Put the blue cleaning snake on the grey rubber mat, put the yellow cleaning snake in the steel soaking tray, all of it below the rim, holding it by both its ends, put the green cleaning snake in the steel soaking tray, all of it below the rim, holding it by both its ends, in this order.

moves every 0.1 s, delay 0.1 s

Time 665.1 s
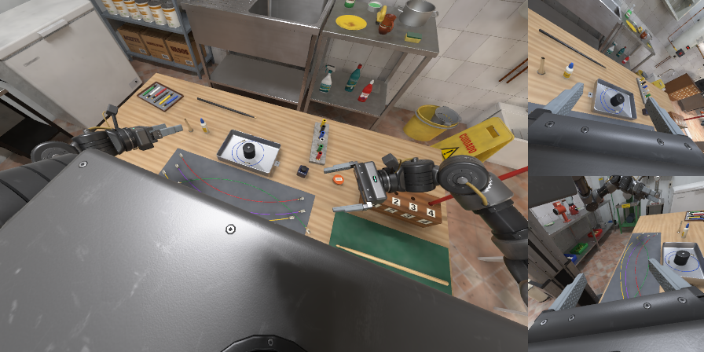C563 R549618296405532495494498600110e641594242 L422618356561539569578456456110e373608250

hold
B500500497
B500500489
B500500478
L501500500 B500500466
R502500499 L502500500 B500500455
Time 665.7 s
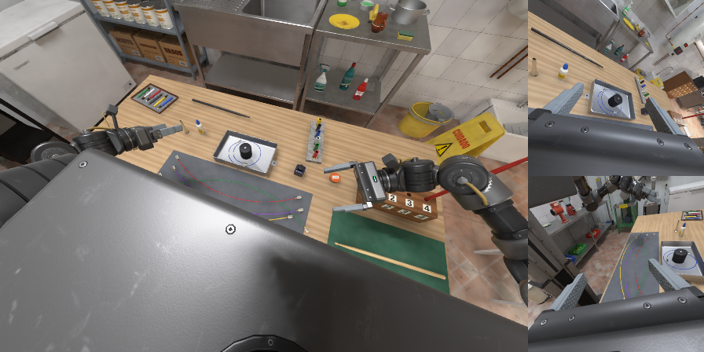C563 R549618296405532495494498600110e641594243 L422618356561539569578456456110e373608249

B500500445
L502499500 B500500437
B500500430
B500500423
L501500500 B500500420
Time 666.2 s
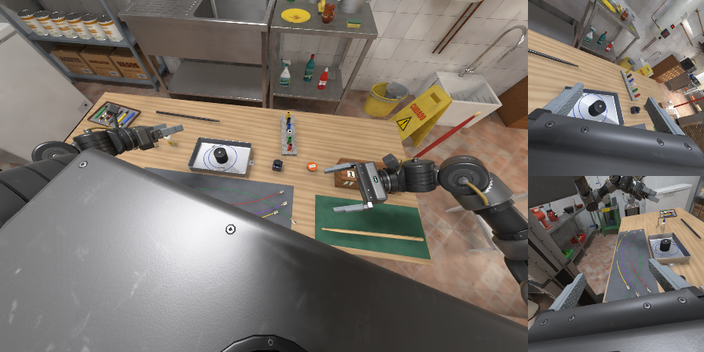C563 R549618296405532495494498600110e640593245 L422618357561539569578456456110e373608247

B500500417
B500500417
B500500416
B500500417
B500500422
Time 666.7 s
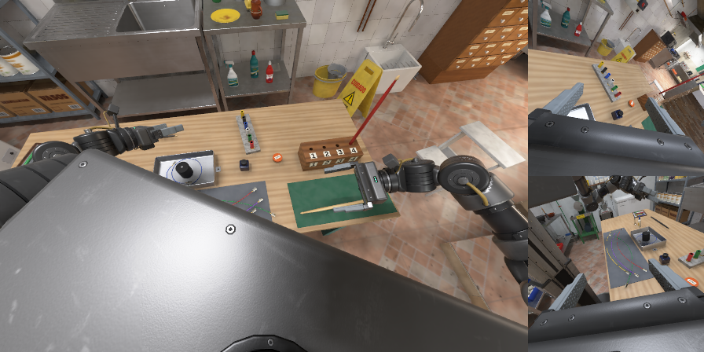C563 R549618296405532495494498600110e640593245 L422618357561540569578456456110e373608247

B500500427
B500500436
L499500500 B500500443
B500500452
B500500462
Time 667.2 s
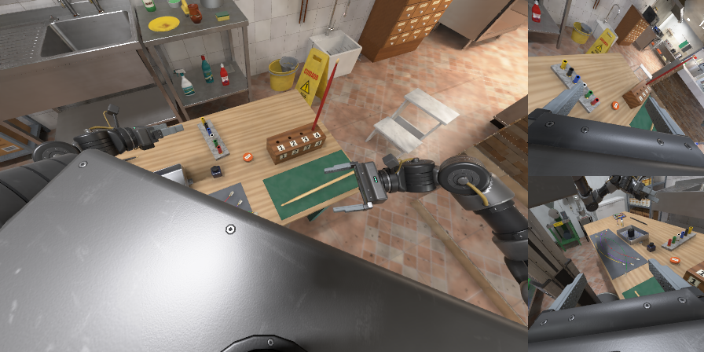C563 R549618296405531495494498600110e640593244 L422618357561540569578456456110e373608248

L499500499 B500500474
R499500500 B500500485
L498500499 B497500495
B488500500
B475500501
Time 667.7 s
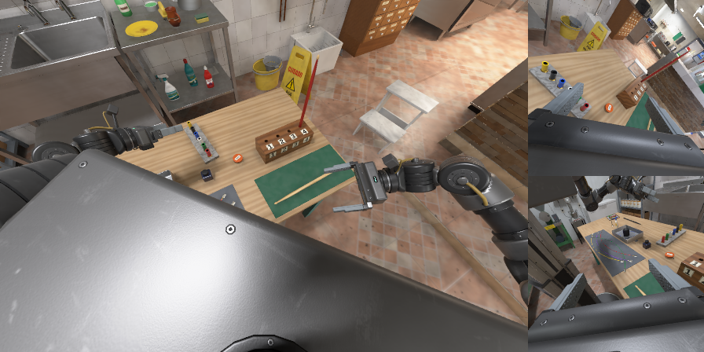C563 R549618296405531495494498600110e641593241 L422618356561540569578456456110e373608250

R498499497 B461500501
R498498495 B449500501
B441500501
B436500500
B435500500
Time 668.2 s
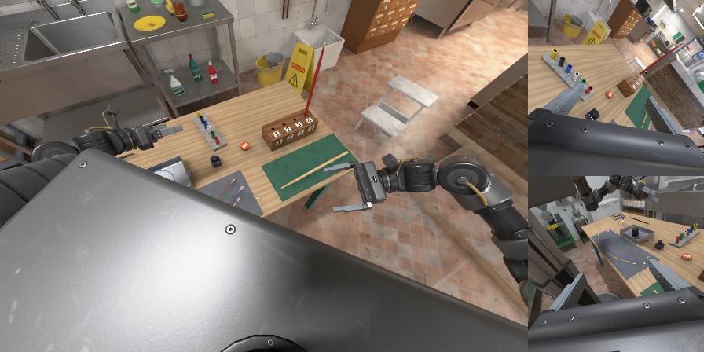C563 R549618296405532495494498600110e642594245 L422618357561539569578456456110e375608254

B437500500
L500500500 B444500500
B454500500
B465500500
B480500500
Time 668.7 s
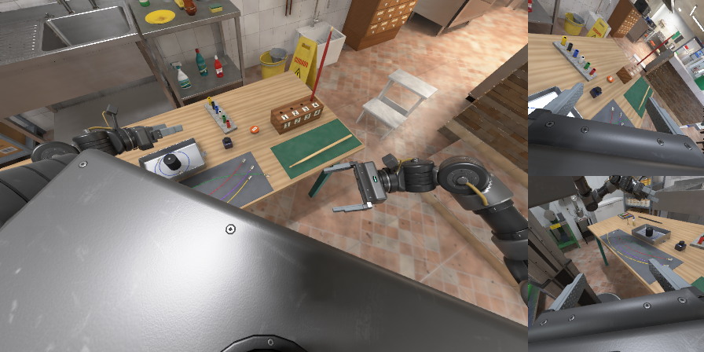C563 R549617297405532495494497600110e642594245 L422618357561539569578456455110e375608253

B493500502
B500500508
B501500518
B500500529
R498499498 L497499497 B500500540
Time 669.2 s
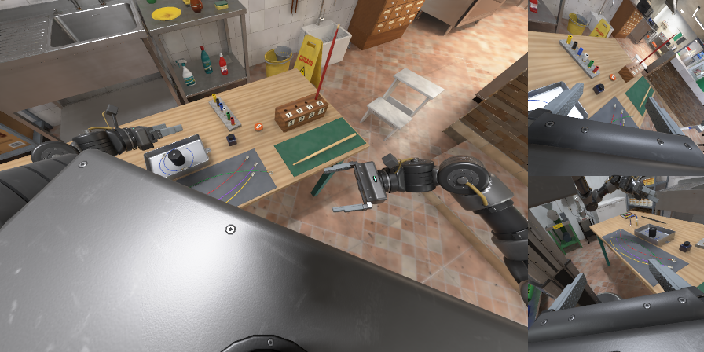C563 R549618296405531495494498600110e640593239 L421618356561540569578456456110e373608251

B500500549
B500500558
R500500502 B500500564
B500500570
L499500499 B500500577
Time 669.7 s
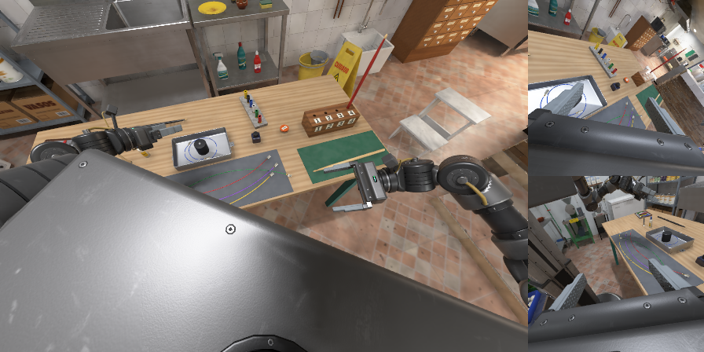C563 R549618296405531495494498600110e641594238 L421618356561540569578456456110e374608253

R498500499 B500500582
B500500585
B500500586
B500500586
B500500584
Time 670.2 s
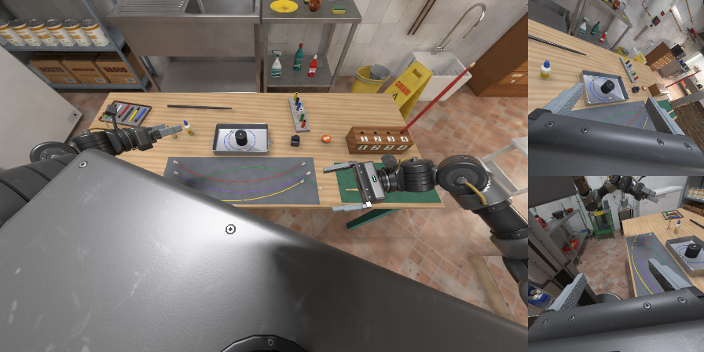C563 R549618296405531495494498600110e641594237 L421618356561540569578456456110e374608253

B500500582
B500500579
B500500574
B500500568
B500500561
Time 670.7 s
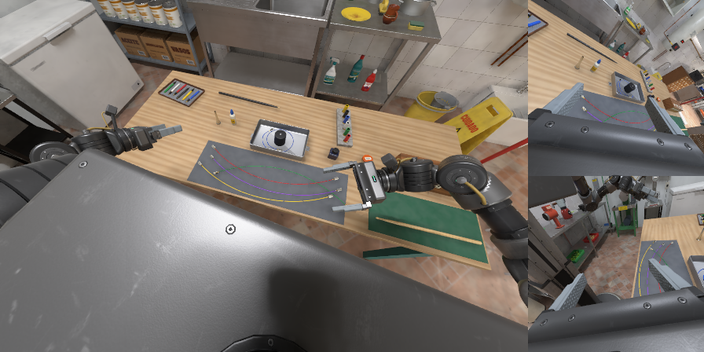C563 R549618296405532495494498600110e641594238 L421618356561539569578456456110e374608253

B500500553
R501500499 L501499500 B500500542
B500500534
B500500523
L502500500 B500500513
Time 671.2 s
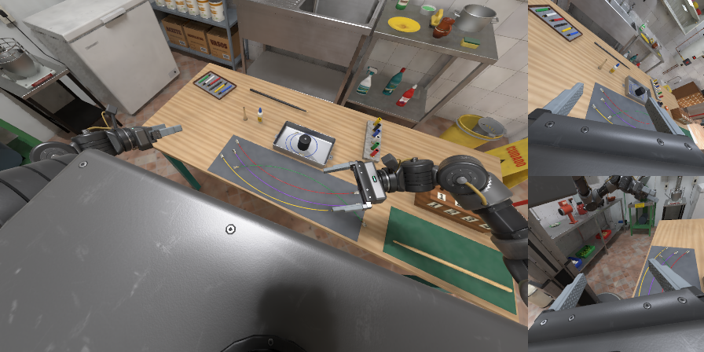C563 R549618296405532495494498600110e641594241 L421618356561539569578456456110e374608251

R502500500 L502500501
hold
hold
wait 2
L500500500
L502501500499500499500
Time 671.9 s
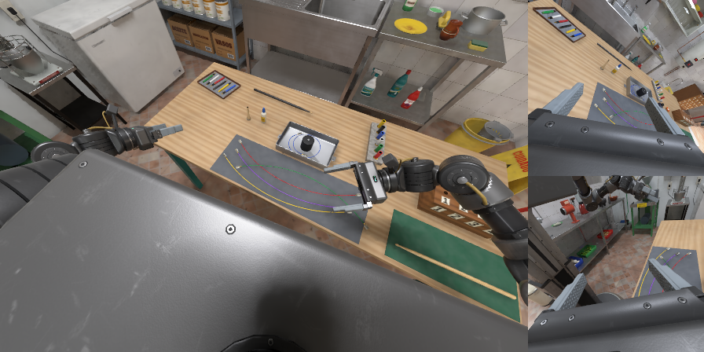C563 R549618296405532495494498600110e641594242 L422618356561539569578456456110e373608250

L506502501498500498500
L511504502497501497500
L516506503496501496500
L521507504495501494500
L526508505493501493500
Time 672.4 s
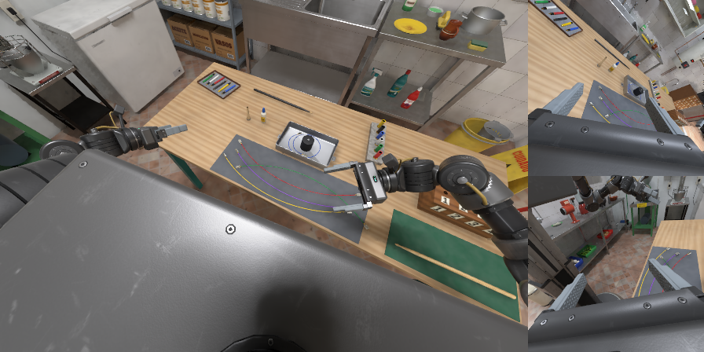C563 R549618296405532495494498600110e641594242 L426620357564540566576451457110e374609253

L531510504491502492500
R500500500 L535511504490502491500
L540511504489503491500
L544510504488503491500
L548510503486504491500
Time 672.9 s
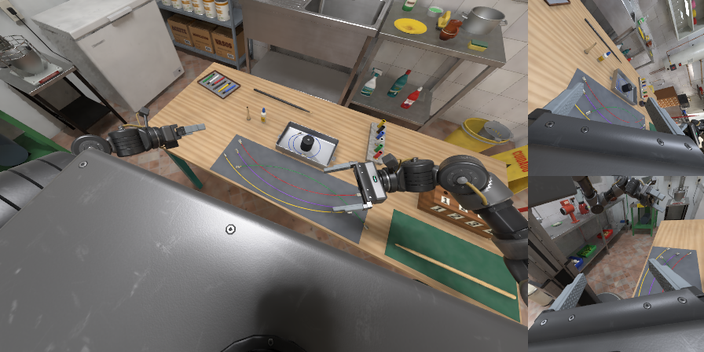C563 R549618296405532495494498600110e641594242 L443625360571540558566434464110e378614261

L552511501485504491500
L555510499484504492500
L557510496483505494500e517507537
L557509494482505495500e516503540
L558509492482505496500e516500542
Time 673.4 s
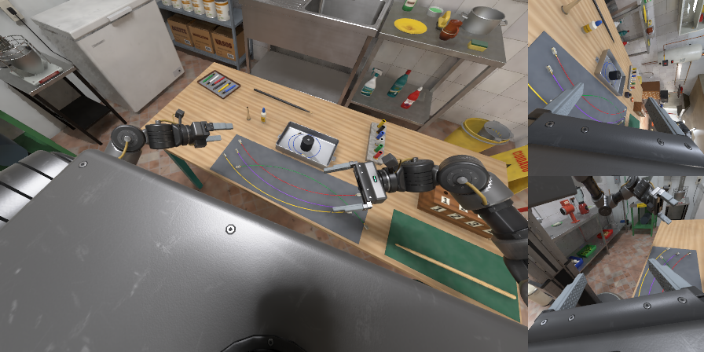C563 R549618296405532495494498600110e641594242 L469630360580543541554419479110e386619277

L556509490482505498500e518498542
L553510488482505501500e519495544
L549510486482504503500e519492544
L545512484482503506500e519489544
L539513484483502508500e519486544
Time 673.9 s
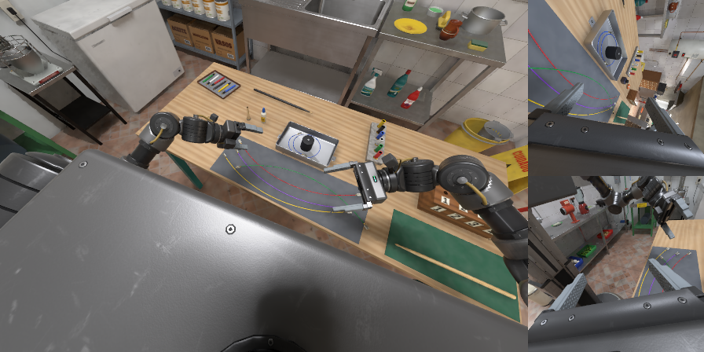C563 R549618296405532495494498600110e641594242 L495635354583552521553415501110e394618298

L533515485485501510500e519483544
L526517486486500512500e518480543
L518519489488498514500e517476542
L509520493490496516500e516473540
L502521496492494517500e516470538
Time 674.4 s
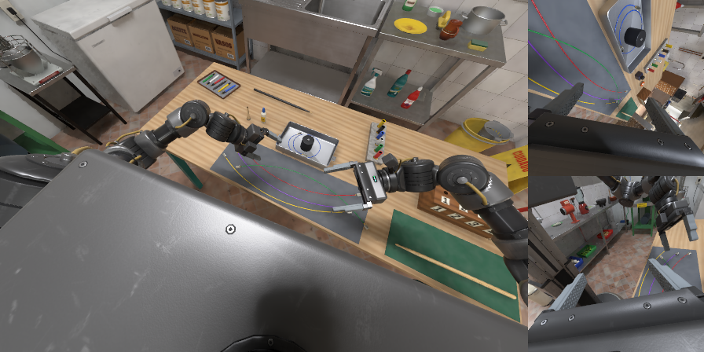C563 R549618296405532495494498600110e641593242 L508643348571570507568429521110e403609318

L496520498493492517500e516469535
L492520499495492517500e516468533
L489518499497493517500e518468531
L488516498498494517500e520468529
L487514496499495516500e522468526
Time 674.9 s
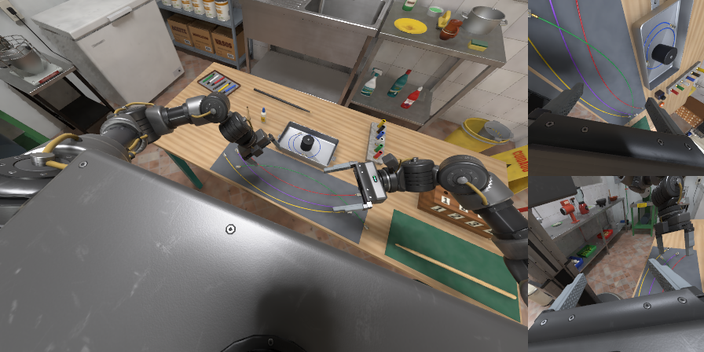C563 R549618296405532495494498600110e641594242 L506653347548588507581453535110e411595335

L486513495500497515500e522469524
L483512495501498515500e523469522
L479510497502498515500e523469520
L475508501503497515500e522467518
L471506506504496515500e520468516
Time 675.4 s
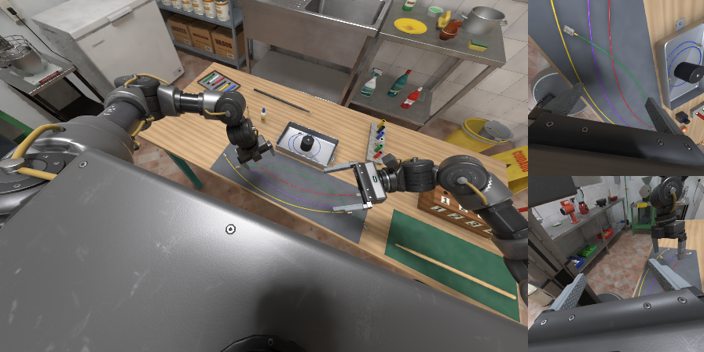C563 R549618296405531495494498600110e641594242 L498659345524596511588474540110e421580346

L468503511505496514500e518466514
L466500514506495514500e517468512
L464497517506494513500e515467510
L464494519507494513500e516470508
L465492521507494512500e512471507
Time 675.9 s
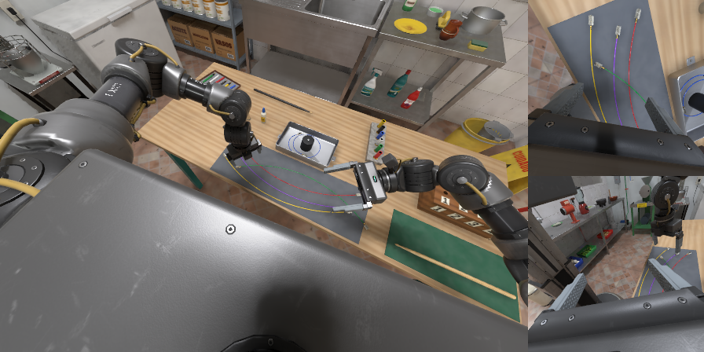C563 R549618296405531495494498600110e641594242 L482659352501598521588490546110e429564352

L466490521508495511500e513473505
L467489521508495510500e510475504
L469488519507495509500e508477503
L472487518507495508500e507479503
L475488516506495506500e505481501
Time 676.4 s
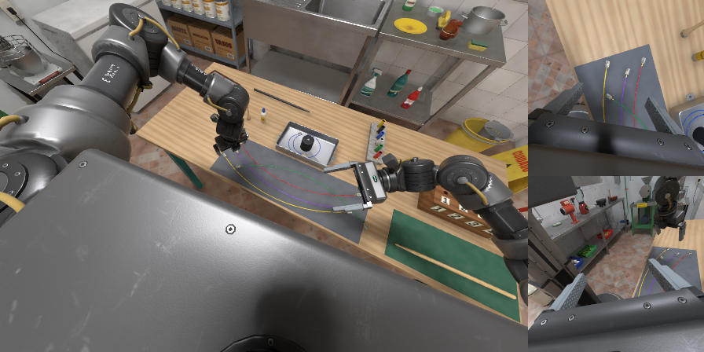C563 R549618296405532495494498600110e641594242 L466655362482593532585498553110e434552355

L479489513506496505500e505485501
L482491511505497504500e504487500
L487494507503498504500
L492494506502498502500
L496497503
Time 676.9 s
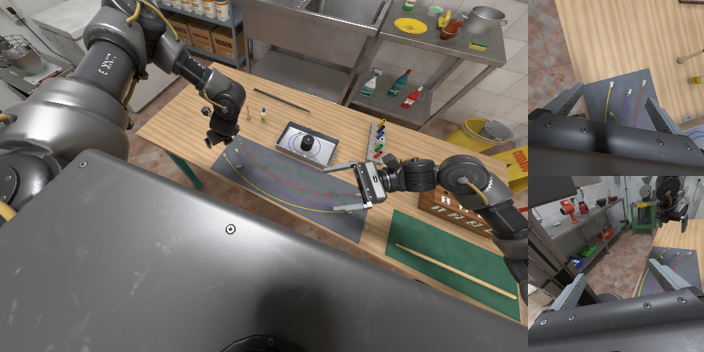C563 R549617296405532495494498600110e641593242 L457650367474589538582500557110e436544355

hold
hold
hold
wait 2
R498502502498501499500
R495506505494502498500
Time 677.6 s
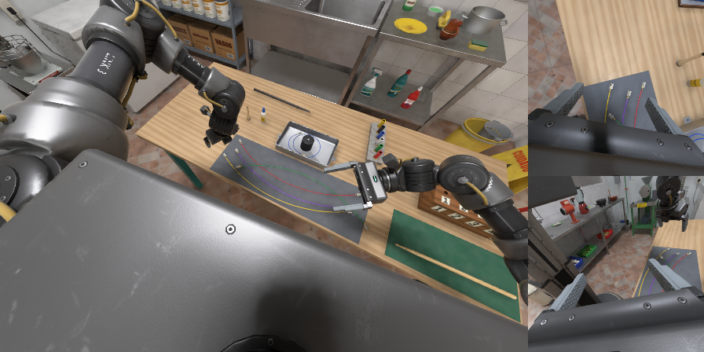C563 R549618296405532495494498600110e641593242 L456649368473588538582500558110e435544355

R492511509490503496500e494499514
R489515513485505493500e493496520
R486519516481507491500e491495525
R484525519478509488500e487496529
R483529521475512486500e485494533
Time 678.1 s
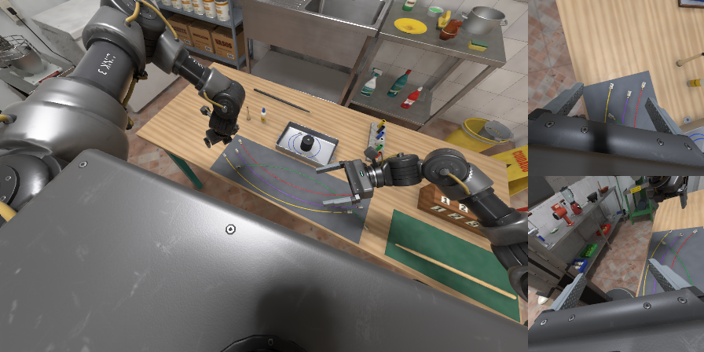C563 R544624302408539494502521598110e638593249 L456649368473588538582500558110e435544355

R483533523474514483500e482491537
R484536524473517480500e480488539 L500500500
R487539526473520477500e477484542
R491540528474523475500e474481543
R498540530477526473500e472478542
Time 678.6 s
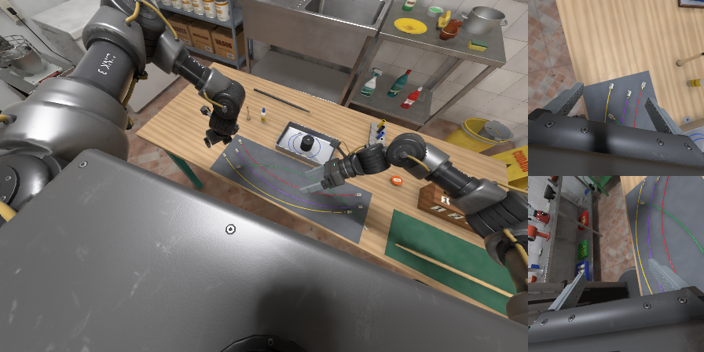C563 R537642313423563494539554575110e628589267 L456649368473588538582500558110e435544355

R505538533481529472500e470475541
R513535536485532471500e469472539
R521529539490534471500e468470537
R527521542496535471500e467468534
R532513546501535473500e466469530
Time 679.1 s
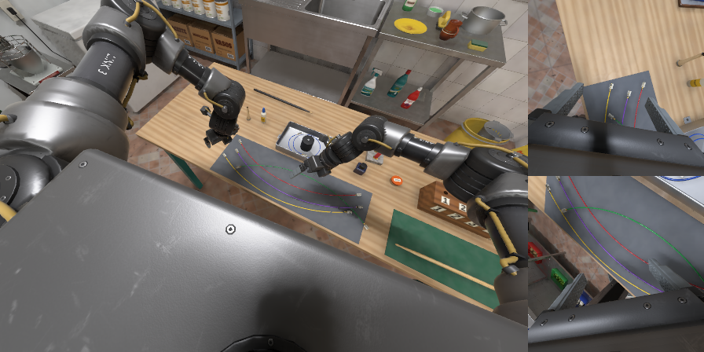C563 R542659330459591503588539526110e614577286 L456649368473588538582500558110e435544355

R535504548506534476500e466469527
R537496549510532478500e467470523
R535489547514529481500e471473518
R532483544515525485500e473475515
R529480540516522488500e476479512
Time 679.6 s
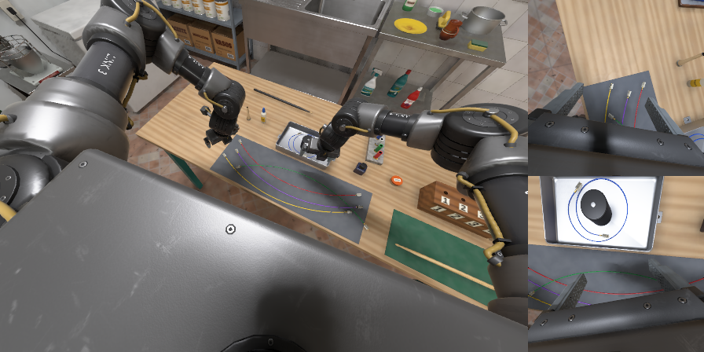C563 R558659353502596527597505477110e598563298 L456650368473588538582500558110e435544355

R524479534515518491500e481481509
R519481527513514493500e483485507
R513485519509509495500e487488505
R507491511505505497500
R503496504
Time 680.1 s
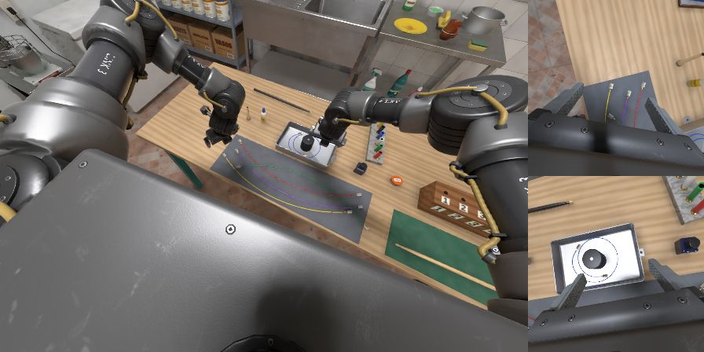C563 R568650368522587543589500454110e589553302 L456649368473588538582500558110e435544355

R501499501501501500500
hold
hold
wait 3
R500499499 L500499500
Re501501500 Le501499500
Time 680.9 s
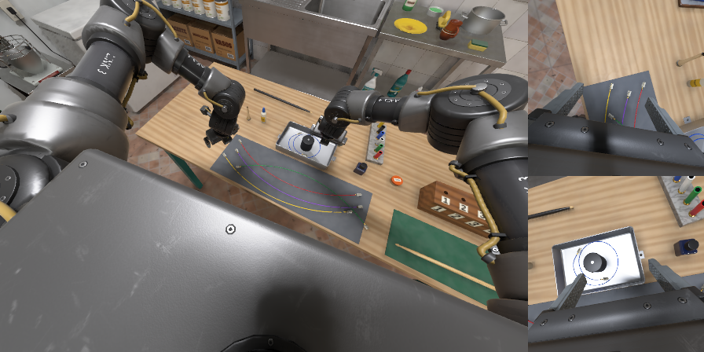C563 R569649368523587544588500453110e589553303 L456649368473588538582500558110e435544355

Re502502500 Le501500500
hold
Re502502500 Le499502499
hold
R500500500e502505500 Le497504499
